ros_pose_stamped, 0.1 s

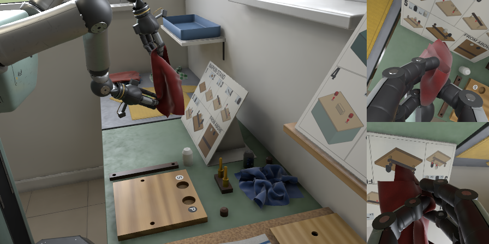R 530 149 176, 74 44 -50, -51 86 0, 0, tips 0 -6 145, 23 -1 144, 0 11 149, -23 -2 144. L 566 162 366, 29 10 -95, 50 -86 6, 0, tips 0 5 145, 23 5 144, 0 -11 149, -23 4 144. Base. Camera 561 -1077 662, 6 90 -43, 99 -9 -6
right_pose: {position: {x: 0.5301, y: 0.1490, z: 0.1756}, orientation: {x: -0.228, y: 0.836, z: 0.134, w: 0.481}}
right_gripper: {position: 0.0000}
right_thumb: {thumb_x: 0.0000, thumb_y: -0.0061, thumb_z: 0.1447}
right_index: {index_x: 0.0230, index_y: -0.0013, index_z: 0.1445}
right_middle: {middle_x: 0.0000, middle_y: 0.0107, middle_z: 0.1494}
right_ring: {ring_x: -0.0230, ring_y: -0.0018, ring_z: 0.1443}
left_pose: {position: {x: 0.5657, y: 0.1618, z: 0.3665}, orientation: {x: -0.952, y: -0.262, z: -0.157, w: 0.011}}
left_gripper: {position: 0.0000}
left_thumb: {thumb_x: 0.0000, thumb_y: 0.0053, thumb_z: 0.1446}
left_index: {index_x: 0.0230, index_y: 0.0054, index_z: 0.1442}
left_middle: {middle_x: 0.0000, middle_y: -0.0105, middle_z: 0.1491}
left_ring: {ring_x: -0.0230, ring_y: 0.0042, ring_z: 0.1444}
base: {forward: 0.0000, left: 0.0000, turn_left: 0.000}

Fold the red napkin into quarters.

right_pose: {position: {x: 0.5299, y: 0.1481, z: 0.1756}, orientation: {x: -0.228, y: 0.836, z: 0.134, w: 0.481}}
right_gripper: {position: 0.0475}
right_thumb: {thumb_x: 0.0000, thumb_y: -0.0381, thumb_z: 0.1457}
right_index: {index_x: 0.0230, index_y: 0.0317, index_z: 0.1475}
right_middle: {middle_x: 0.0000, middle_y: 0.0367, middle_z: 0.1474}
right_ring: {ring_x: -0.0230, ring_y: 0.0372, ring_z: 0.1473}
left_pose: {position: {x: 0.5656, y: 0.1621, z: 0.3665}, orientation: {x: -0.952, y: -0.262, z: -0.157, w: 0.011}}
left_gripper: {position: 0.0004}
left_thumb: {thumb_x: 0.0000, thumb_y: -0.0041, thumb_z: 0.1400}
left_index: {index_x: 0.0230, index_y: 0.0053, index_z: 0.1448}
left_middle: {middle_x: 0.0000, middle_y: 0.0031, middle_z: 0.1436}
left_ring: {ring_x: -0.0230, ring_y: 0.0046, ring_z: 0.1442}
base: {forward: 0.0000, left: 0.0001, turn_left: 0.000}
